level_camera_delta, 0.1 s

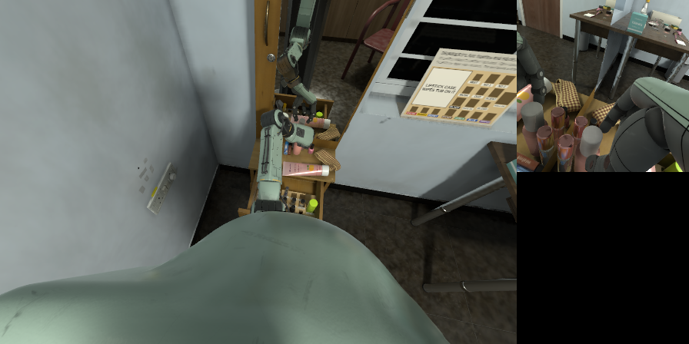R 192 746 618, 7 92 37, 98 0 -18, 23, tips 19 27 148, 20 85 150, 8 53 89, -13 49 79. Base. Camera 1005, 0 86 51, 100 0 0

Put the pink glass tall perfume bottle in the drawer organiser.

R502497509500501500501t500500500i500500499m500500500r500500499 B500500500
